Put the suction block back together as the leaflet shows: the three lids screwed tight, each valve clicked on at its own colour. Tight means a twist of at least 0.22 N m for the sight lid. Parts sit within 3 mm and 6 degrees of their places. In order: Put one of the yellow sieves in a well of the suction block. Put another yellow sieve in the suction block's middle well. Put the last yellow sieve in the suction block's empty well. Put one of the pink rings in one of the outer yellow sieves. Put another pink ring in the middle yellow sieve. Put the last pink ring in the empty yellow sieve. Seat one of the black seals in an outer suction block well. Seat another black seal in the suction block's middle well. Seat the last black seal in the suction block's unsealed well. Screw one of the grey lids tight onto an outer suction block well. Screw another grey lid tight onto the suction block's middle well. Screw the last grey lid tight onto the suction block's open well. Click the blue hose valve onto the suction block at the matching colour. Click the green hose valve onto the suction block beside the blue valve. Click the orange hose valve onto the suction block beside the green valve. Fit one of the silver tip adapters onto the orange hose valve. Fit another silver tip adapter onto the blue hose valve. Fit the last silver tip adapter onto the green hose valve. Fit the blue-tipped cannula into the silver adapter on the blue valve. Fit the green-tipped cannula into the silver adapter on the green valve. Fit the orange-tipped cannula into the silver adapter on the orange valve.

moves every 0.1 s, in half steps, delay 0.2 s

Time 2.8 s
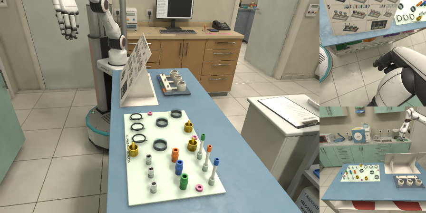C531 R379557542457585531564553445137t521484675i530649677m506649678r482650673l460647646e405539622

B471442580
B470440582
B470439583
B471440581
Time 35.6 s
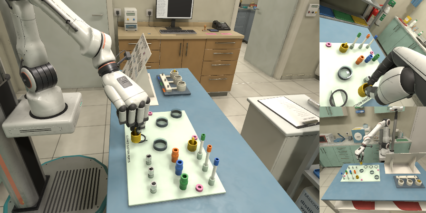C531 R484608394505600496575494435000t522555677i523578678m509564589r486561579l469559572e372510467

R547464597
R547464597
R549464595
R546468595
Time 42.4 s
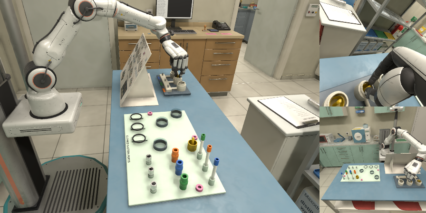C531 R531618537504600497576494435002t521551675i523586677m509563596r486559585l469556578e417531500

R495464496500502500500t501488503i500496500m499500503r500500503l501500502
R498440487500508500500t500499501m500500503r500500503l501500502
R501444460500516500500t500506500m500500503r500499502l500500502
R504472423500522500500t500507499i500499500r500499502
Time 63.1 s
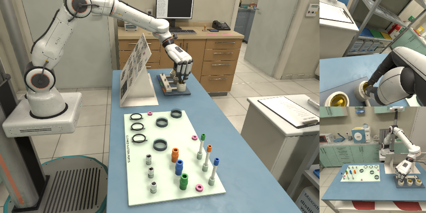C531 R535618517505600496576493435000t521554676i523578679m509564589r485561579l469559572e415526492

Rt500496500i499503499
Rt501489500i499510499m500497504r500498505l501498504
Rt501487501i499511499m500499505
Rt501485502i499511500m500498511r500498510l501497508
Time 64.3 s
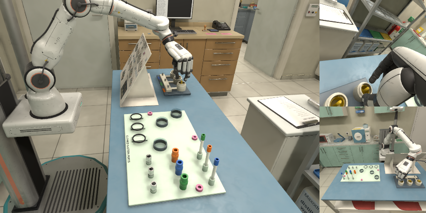C531 R535614517505600496576493435018t522535677i522588678m509561602r486558593l470556584e414526491

Rt499504499
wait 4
Rt500493502i499509502
Rt499475504i498528504
Rt500454502i498548501
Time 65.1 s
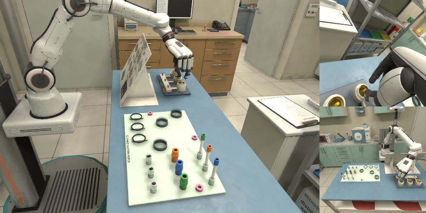C531 R535611517505600496576494435008t521546676i522588678m509561605r486557594l469556584e414525491

Rt500450498i499549496
Rt501463495i501533494
Rt501481496
hold
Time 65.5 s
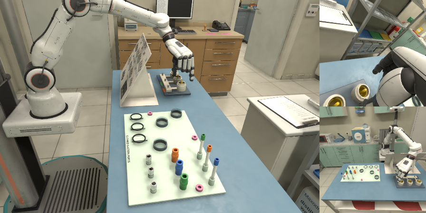C531 R535611517505600496576494435073t521503679i520634680m509562605r486557594l469556584e414525491

hold
R499500486t499506501i500497501
R499502468t499511501i500492502
R501508443501502502500t499515501i500489502
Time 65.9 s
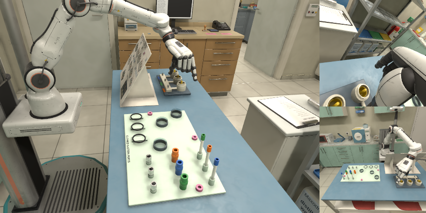C531 R535611517505600496576494435099t522485675i521648676m509562605r486557594l469556584e414525491

R503510422503504500500t500512500i500490501
R504514403503506500500t500512500i500489500
R503514394501506502500t500512500i500490500
R503516392500506500500t500514500i500490500
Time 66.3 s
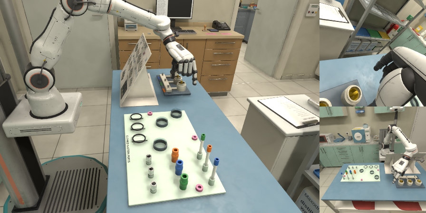C531 R535613506504600497575494434078t521500677i521637678m509562605r486557594l469556584e413524487

R504516393500506500500t500512500i500490500
R504516393500506500500t501510499i500490500
R503516392500506500500t500508494i500490500
R502516390501506502500t500509487i500489494
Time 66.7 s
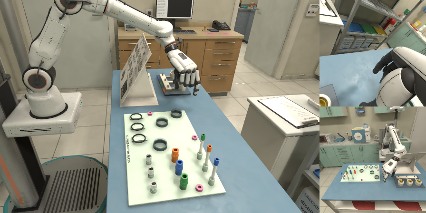C531 R536617483503600498572496431056t521515677i521624678m509562605r486557594l469556584e412522479

R503518392t500508485i500489487
R504516393500506500500t500503491i502488479
R503516392500506500500t502505490i502490484
R503516392500506500500t502510493i502490491
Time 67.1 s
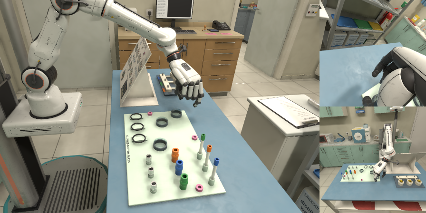C531 R537621460502600499570498429036t522528665i521608672m509562605r486557594l469556584e413521472

R503518392500506500500t502513494i499502502
R504516396500506500500t501512497i499502503m500500499r500500499l501500499
R503516394498506501500t500497499i501495499m500500501r500500501l501500500
R503516402498506501500t500499500
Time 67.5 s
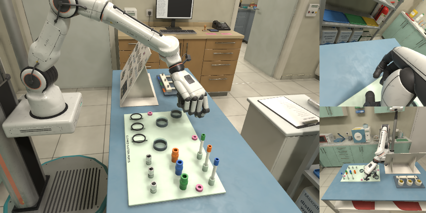C531 R538625437501600500567500426021t524537655i524597657m509562605r486557594l469556584e416523465

R504514413499506498500t500498500i500503500m500500501r500500501
R503508436499504498500t501508499i500501498m500500497r500500497l500500498
R500504463t500502500i500497499m500501500r500500499l500500501
R499500486t500499500i501493498m500500499l501500500
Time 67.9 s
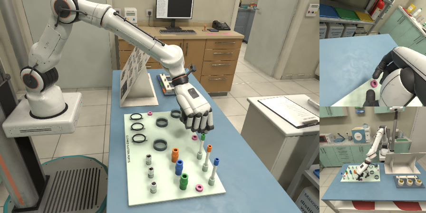C531 R539629415500600501564501423018t524539654i524594657m509561606r486557594l470556584e420527457

Rt500499500i501493499m500500497r500501497l500501498
Rt500499501i500499501m500500501r500500501l500500501
Rt500501500i500499500m500500501r500500501l500500501
Rt500500501i500502501m500500503
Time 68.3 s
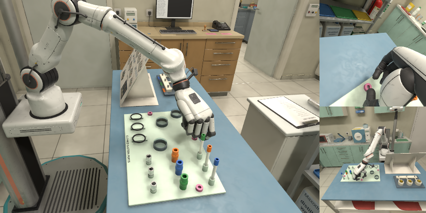C531 R539630410500600500563500422015t524541654i525591656m509562604r486557592l470556584e421528455

R497498500i500501500
hold
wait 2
R497504502
R497512502
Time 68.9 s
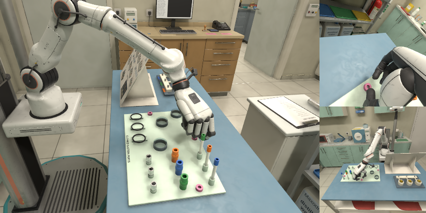C531 R539630410500600500563500422014t524541655i525592656m509561605r486557593l470556585e421527455

R496520501
R496524501
R497520500
R498514501
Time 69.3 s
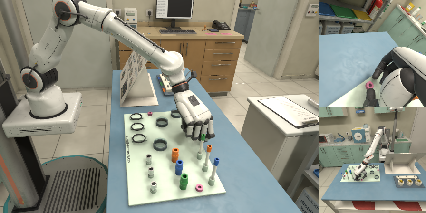C531 R538633410500600500563500422014t524541655i525592656m509561605r486557593l470556585e421528455

hold
hold
Rt500503500i500498501
Rt500505500i500496501
hold
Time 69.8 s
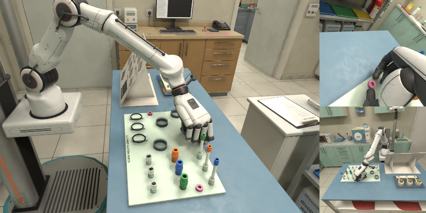C531 R539636410500600500563500422014t524541655i525592656m509561605r486557593l470556585e422529455

Rt500503500i500495501
Rt500502500i500495500
Ri501495500
Rt500498499i500499499
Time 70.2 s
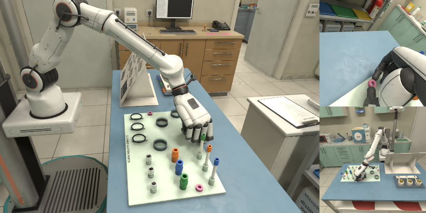C531 R539636410501600500563500422007t524546655i525587657m509561605r486557593l470556585e422529455

R496496501t500501498i500498499m500500497r500500497l500500497
R496488501i500499499m500499495r500500496l501500496
R497474500t500503499i500498500r500500496
R498466501i500498500m500500495r500500496l501501496
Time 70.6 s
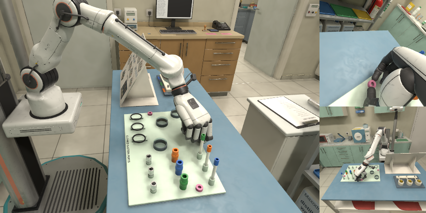C531 R538635411500600500563500422007t524546654i525586656m509562604r486557592l470556583e422529455

R498468501m500500496r500500496
R498476501t501503500i501497499m500500496r500501496l500501497
Rm500501497r500501497l500501497
Rr500502498
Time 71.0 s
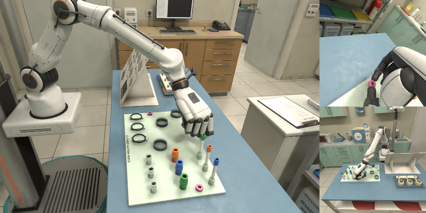C531 R538629411500600500563500422006t524546654i525585657m509561598r486557587l470557578e420527456

Ri500497499m500502498r500502498
hold
R498496501
R497492512
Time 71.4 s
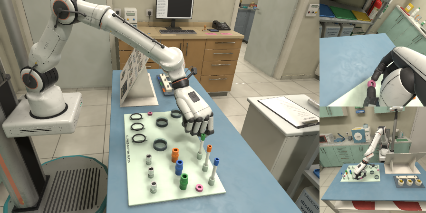C531 R538629411500600500563500422006t525547655i525585657m509563595r486559584l470558576e420527456

R495488528
R493480555500498500500
R490472579
R488466593500496500500
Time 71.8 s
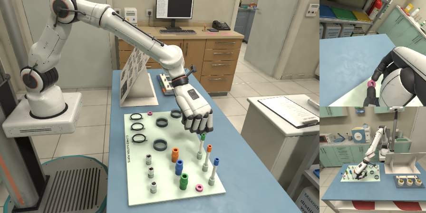C531 R538627415500600500563500422006t525547655i525585657m509563594r486560584l470558576e419526457

R488464603
R487466605501496502500
R487470605501494502500
R487474608
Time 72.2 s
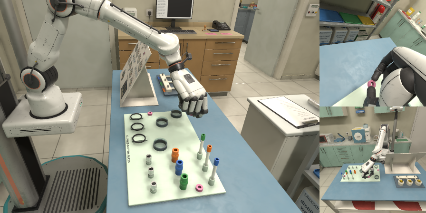C531 R536620435501600500565499424006t525547655i525585657m509563594r486560584l470558576e414522464

R486478611503496500500
R487482608503496500500
R486486611502494503500
R486490611502494503500
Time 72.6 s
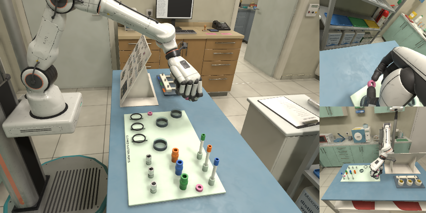C531 R534615459501600500567499426006t525547655i525585657m509563594r486560584l470558576e410520471

R486494611
R487498608503496500500
R486500611503494500500
R485502609
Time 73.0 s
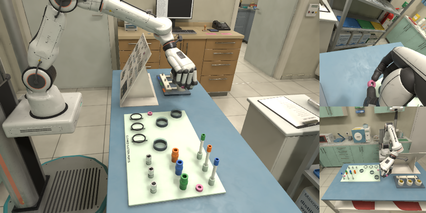C531 R531614483501600501569500428006t525547655i525585657m509563594r486560584l470558576e409520477

R486502611501496502500
R488502610501494502500
R487502608503494500500
R487504608
